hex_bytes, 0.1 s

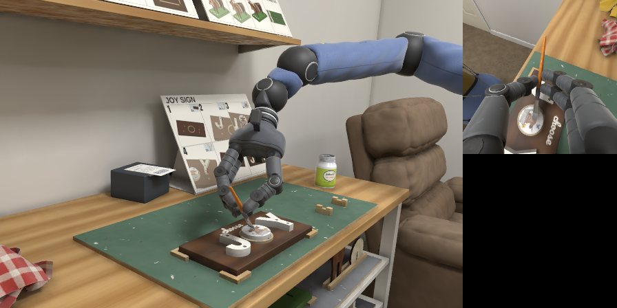R 31 230 687, -21 69 -69, -96 1 29, 2, tips 0 -13 176, 15 11 178, -15 10 177. Base. Camera 345, 1 20 98, 100 -5 0

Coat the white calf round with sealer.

7E87BA7E4800800800FFF800800800800800800800800800800800800
